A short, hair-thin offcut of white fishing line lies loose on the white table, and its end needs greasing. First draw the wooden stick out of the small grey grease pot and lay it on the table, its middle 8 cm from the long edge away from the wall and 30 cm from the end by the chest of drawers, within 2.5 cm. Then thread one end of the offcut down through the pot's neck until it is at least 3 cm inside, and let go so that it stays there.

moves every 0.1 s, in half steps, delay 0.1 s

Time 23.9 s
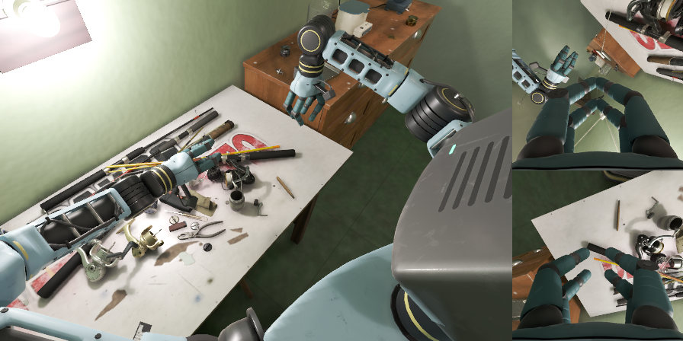C551 R536626403502600497414500449020t519482631i519518631m481518631r481482631e595589360 L476625368561520577432563537000t519503630i519493631m481494630r481504631e422576262

L482538501499496496500e507494527
L483542498499496496500e505502526
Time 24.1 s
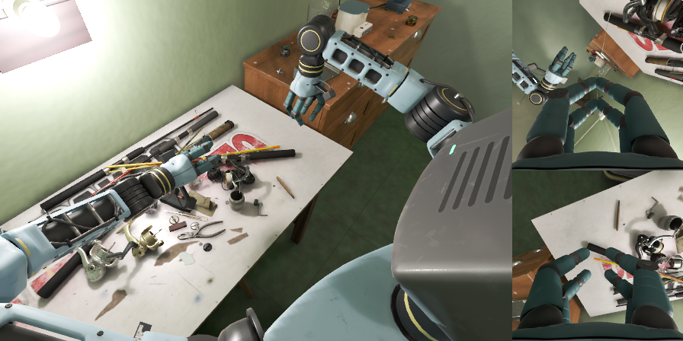C551 R536626403502600497414500449020t519482631i519518631m481518631r481482631e595588360 L474628368560520577432564537000t519503630i519493631m481494630r481504631e422576264

L484544494499496496500e504506524
L487546491499494496500e504508524
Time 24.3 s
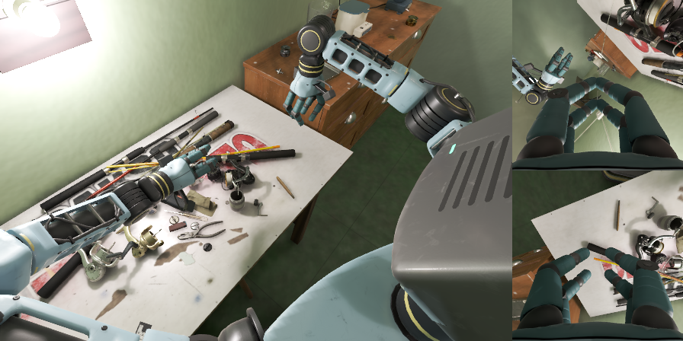C551 R536626403502600497414500449020t519482631i519518631m481518631r481482631e595588360 L473632368560519578433565536000t519503630i519493631m481494630r481504631e423576266

L491548490498494494500e505510526
L494548491498492492500e506512529
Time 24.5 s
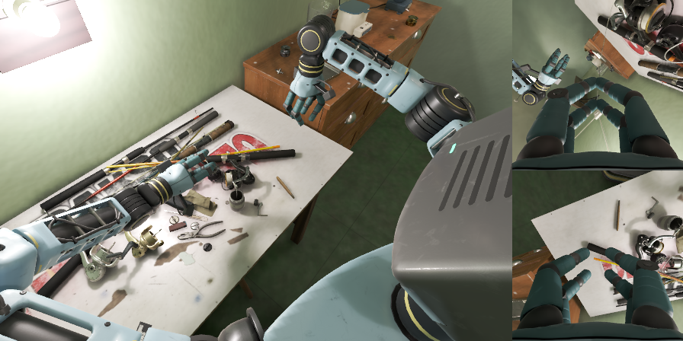C551 R536626403502600497414500449020t519482631i519518631m481518631r481482631e595588360 L472636367559519579433566535000t519503630i519493631m481494630r481504631e423577268

L494548493498492492500e506512531
L497546495498492492500e510510537
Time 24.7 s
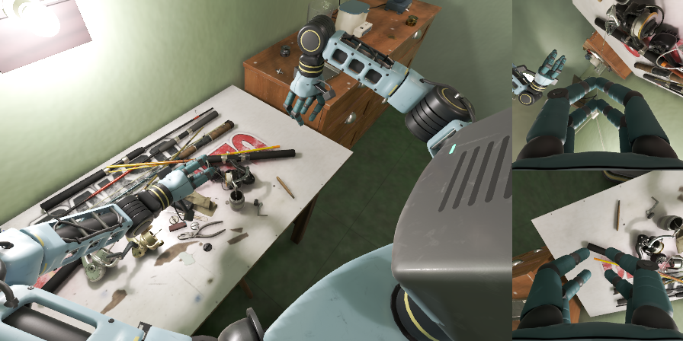C551 R536626403502600497414500449020t519482631i519518631m481518631r481482631e595588360 L471640367558518580434567533000t519503630i519493631m481494630r481504631e423578270

L499542496498494494500e513508540
L501534498498494494500e515504540
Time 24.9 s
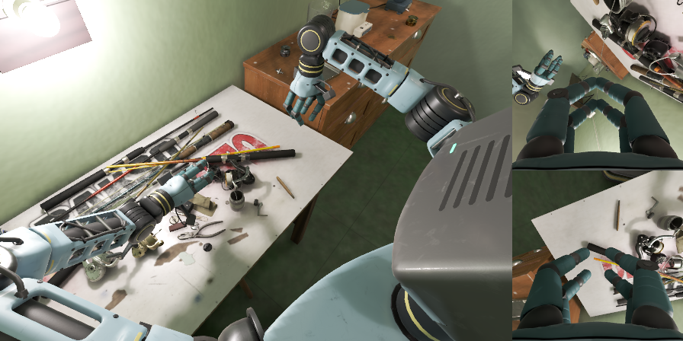C551 R536626403502600497414500449020t519482631i519518631m481518631r481482631e595588360 L470644367556517581435569531000t519503630i519493631m481494630r481504631e424578273

L502526499e513502534
L502516499499496498500e511498526
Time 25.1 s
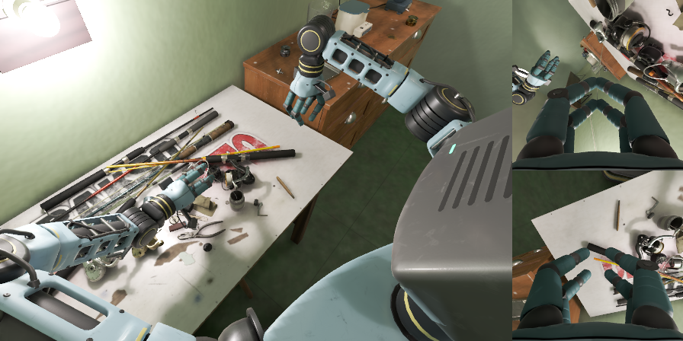C551 R536626403502600497414500449020t519482631i519518631m481518631r481482631e595589360 L470647367555516582436570530000t519503630i519493631m481494630r481504631e425579276

Le510496520
hold
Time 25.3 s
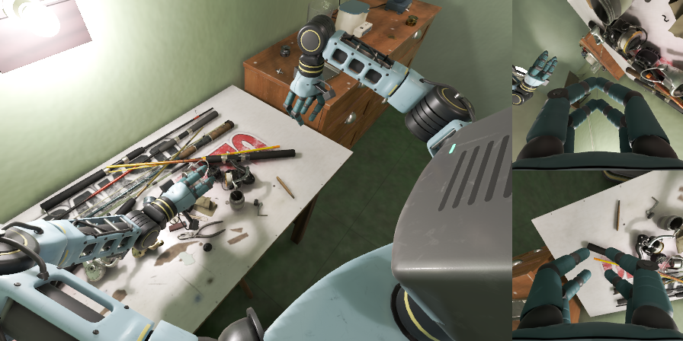C551 R536626403502600497414500449020t519482631i519518631m481518631r481482631e595588360 L470649367555516582436571529000t519503630i519493631m481494630r481504631e426578278

hold
hold
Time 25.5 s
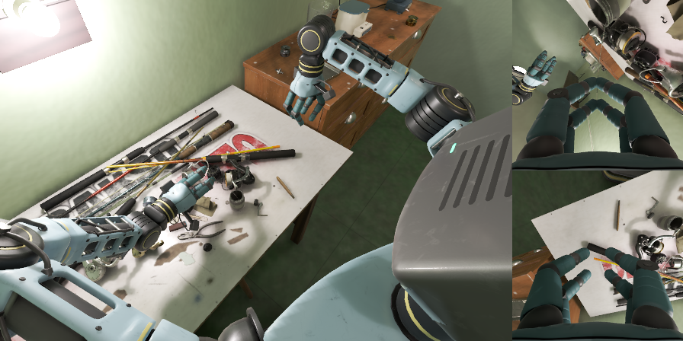C551 R536626403502600497414500449020t519482631i519518631m481518631r481482631e595588361 L470649367554516582436571529000t519503630i519493631m481494630r481504631e426578278

Lt500479487i500531478m500530479r500469478
Lt500488492i500521486m500520487r500479486
Lt500506499i500501496m500500497r500501497
Lt500517500i500485500m500485500r500517500
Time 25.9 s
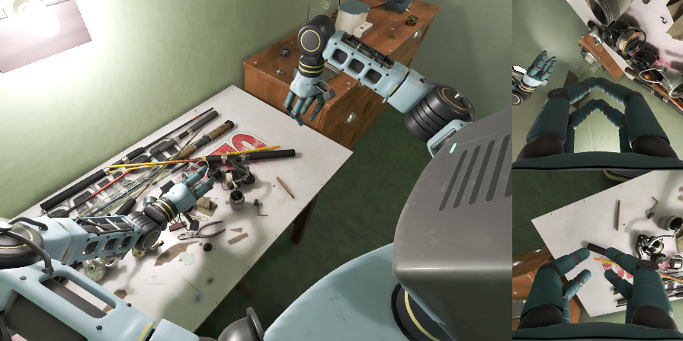C551 R536626403502600497414500449020t519482631i519518631m481518631r481482631e595588360 L470649367554516582436571529000t519505630i519493630m481493630r481505630e426578278

Lt500518501i500483501m500482501r500520501
L501500498i500485502m500485502r500516502
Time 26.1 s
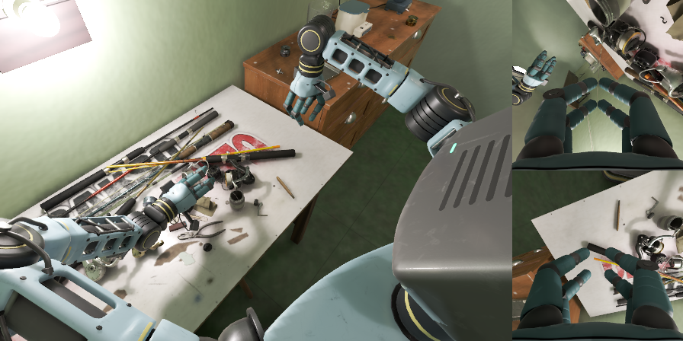C551 R536626403502600497414500449020t519482631i519518631m481518631r481482631e595588360 L470649367554516582436571529016t519517630i519484630m481484630r481515630e426578278

hold
hold
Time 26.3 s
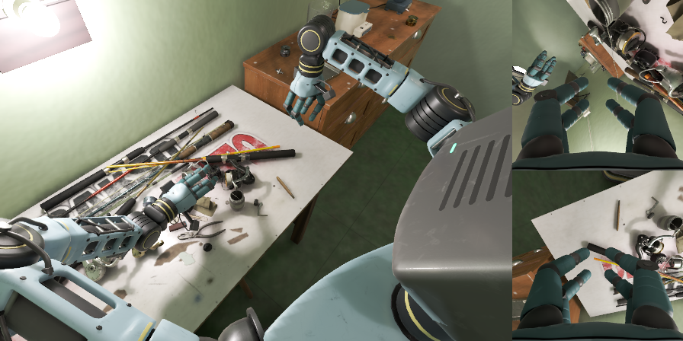C551 R536626403502600497414500449020t519482631i519518631m481518631r481482631e595588360 L470649367554516582436571529028t519522631i519478631m481478631r481522631e426578278

L501498498m500499500r500501500
L498498494
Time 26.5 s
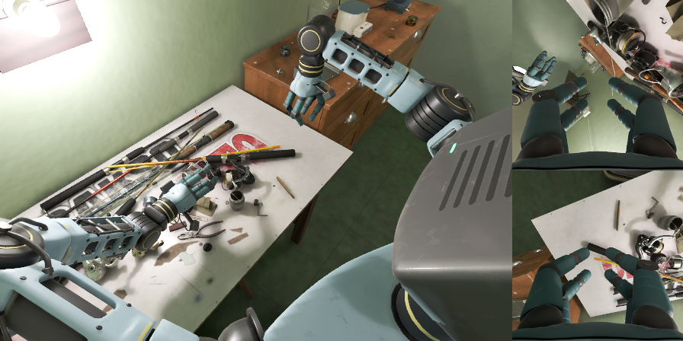C551 R536626403502600497414500449020t519482631i519518631m481518631r481482631e595588360 L470649367554516582436571529029t519523631i519477631m481477631r481523631e426578278

L497496490
L491492484
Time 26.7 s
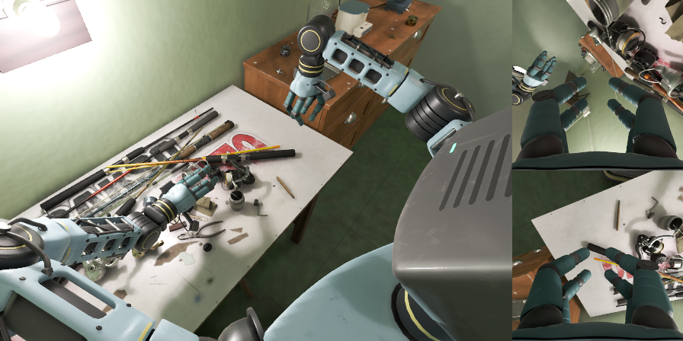C551 R536626403502600497414500449020t519482631i519518631m481518631r481482631e595588360 L470649366554516582435571529029t519523631i519477631m481477631r481523631e426578278

L485486475
L477474463
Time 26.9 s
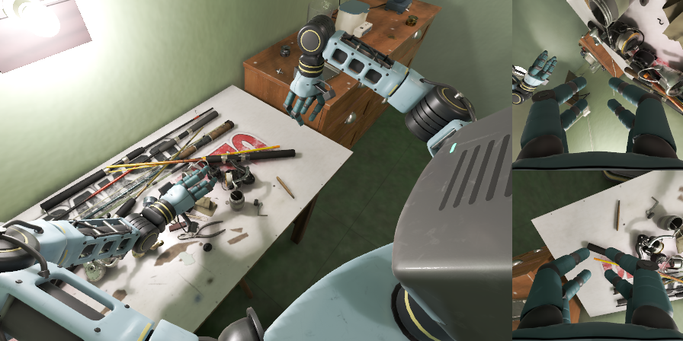C551 R536626404502600497414500449020t519482631i519518631m481518631r481482631e595588360 L469648364554516583435571528029t519523631i519477631m481477631r481523631e425577276

L472464452
L469454448
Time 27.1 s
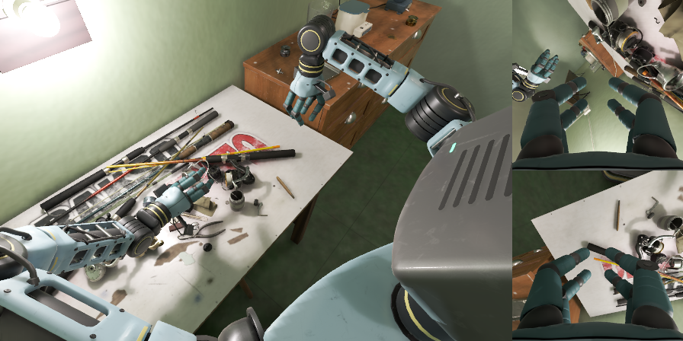C551 R536626404502600497414500449020t519482631i519518631m481518631r481482631e595588360 L466645360554516583435571528029t519523631i519477631m481477631r481523631e424575271

L470450452
L478458465
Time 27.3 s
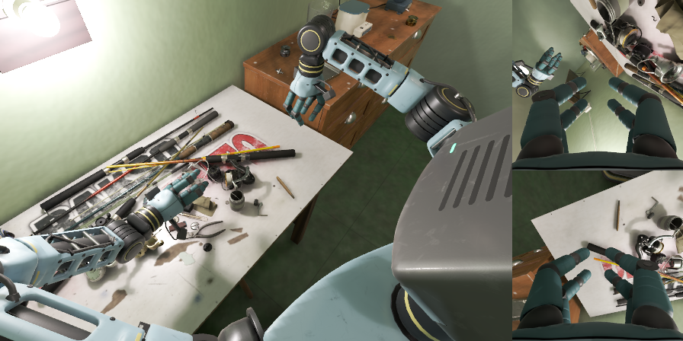C551 R536626403502600497414500449020t519482631i519518631m481518631r481482631e595588360 L463641356554516583435571528029t519523631i519477631m481477631r481523631e423572265

L487472476
L494486487
